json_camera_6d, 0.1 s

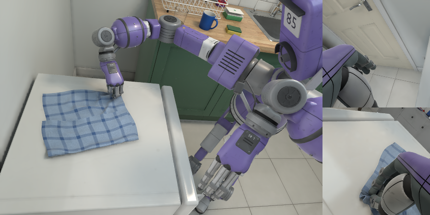R -191 -58 906, -22 68 70, 51 69 -51, 0, tips 16 46 120, 23 57 123, 6 56 122, -10 41 58. L 128 148 524, -23 67 71, 59 -48 64, 96, tips 15 12 123, 21 -106 124, 4 -106 125, -13 -107 122. Camera 1510, 23 -67 -71
{"right": {"position": [-0.191, -0.058, 0.906], "rotation": [0.831, -0.246, 0.499, 0.512, 0.689, -0.513], "gripper": 0.000, "thumb": [0.016, 0.046, 0.120], "index": [0.023, 0.057, 0.123], "middle": [0.006, 0.056, 0.122], "ring": [-0.010, 0.041, 0.058]}, "left": {"position": [0.128, 0.148, 0.524], "rotation": [-0.773, -0.566, 0.285, 0.592, -0.484, 0.645], "gripper": 0.096, "thumb": [0.015, 0.012, 0.123], "index": [0.021, -0.106, 0.124], "middle": [0.004, -0.106, 0.125], "ring": [-0.013, -0.107, 0.122]}}

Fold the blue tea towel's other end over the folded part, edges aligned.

{"right": {"position": [-0.190, -0.055, 0.906], "rotation": [0.831, -0.246, 0.499, 0.512, 0.690, -0.512], "gripper": 0.000, "thumb": [0.017, 0.054, 0.116], "index": [0.022, 0.052, 0.122], "middle": [0.006, 0.052, 0.121], "ring": [-0.010, 0.041, 0.056]}, "left": {"position": [0.128, 0.148, 0.524], "rotation": [-0.774, -0.566, 0.285, 0.591, -0.484, 0.645], "gripper": 0.096, "thumb": [0.015, 0.012, 0.123], "index": [0.021, -0.106, 0.124], "middle": [0.004, -0.106, 0.125], "ring": [-0.013, -0.107, 0.122]}}
